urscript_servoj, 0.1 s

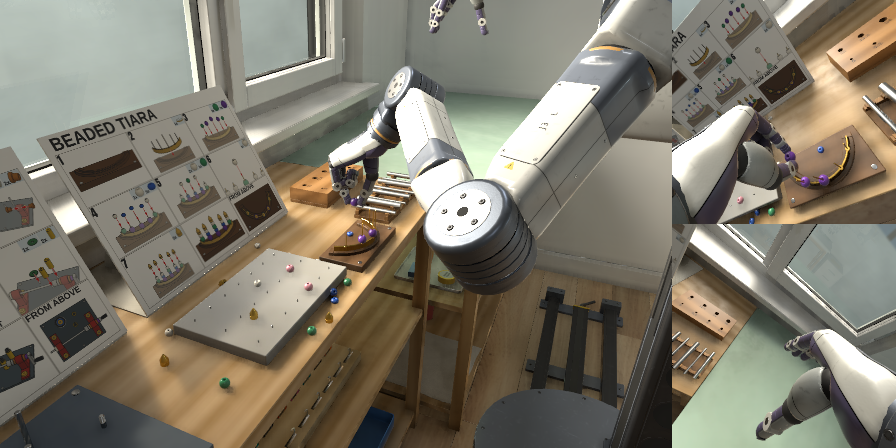R joints 118 77 -92 134 -99 84 -123, 431 -281 356, 0 0 -100, 100 0 0, 96, tips 15 -12 123, 21 106 124, 4 106 125, -13 107 122, -28 104 102. L joints 28 47 -44 129 24 -88 60, 473 191 108, 0 -3 -100, -100 -7 0, 3, tips 16 -34 125, 16 -59 126, 6 -44 68, -10 -41 60, -22 -40 55. Torso joints 706. Base. Camera 113 969 475, 41 -80 -44, -89 -45 -1
servoj([2.0512, 1.3523, -1.6016, 2.3426, -1.7308, 1.4586, -2.1424]) # right
rq_move(0) # right
set_thumb([0.015, -0.012, 0.123]) # right
set_index([0.021, 0.106, 0.124]) # right
set_middle([0.004, 0.106, 0.125]) # right
set_ring([-0.013, 0.107, 0.122]) # right
set_little([-0.028, 0.104, 0.102]) # right
servoj([0.4956, 0.8153, -0.7704, 2.2477, 0.4123, -1.5378, 1.0501]) # left
rq_move(247) # left
set_thumb([0.016, -0.034, 0.125]) # left
set_index([0.016, -0.059, 0.126]) # left
set_middle([0.006, -0.044, 0.068]) # left
set_ring([-0.010, -0.041, 0.060]) # left
set_little([-0.022, -0.040, 0.055]) # left
set_torso([0.706])
set_base([0.000, 0.000, 0.0000])

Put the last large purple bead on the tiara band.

servoj([0.5106, 0.8176, -0.7911, 2.2721, 0.4755, -1.4743, 0.9434]) # left
rq_move(255) # left
set_thumb([0.017, -0.039, 0.123]) # left
set_index([0.017, -0.054, 0.124]) # left
set_middle([0.006, -0.043, 0.068]) # left
set_little([-0.021, -0.040, 0.055]) # left
set_base([0.000, 0.000, 0.0002])
